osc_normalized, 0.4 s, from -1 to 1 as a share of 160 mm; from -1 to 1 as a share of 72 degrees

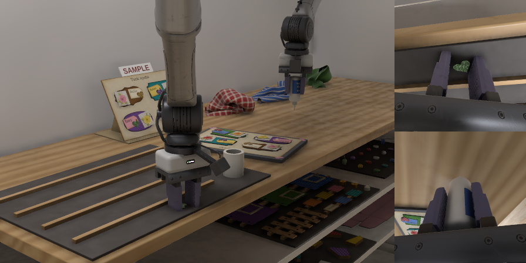R 89 -315 116, 0 0 -100, -92 -39 0, 31. L -21 370 18, 0 0 -100, 37 93 0, 28. Base. Camera -656 1204 441, 57 -78 -26, -81 -59 0

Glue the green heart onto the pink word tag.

[0.028, -0.120, -0.040, 0.000, 0.000, 0.000, 0.40, -0.005, 0.001, -0.004, -0.002, 0.000, 0.000, 0.54, 0.000, 0.000, 0.000]
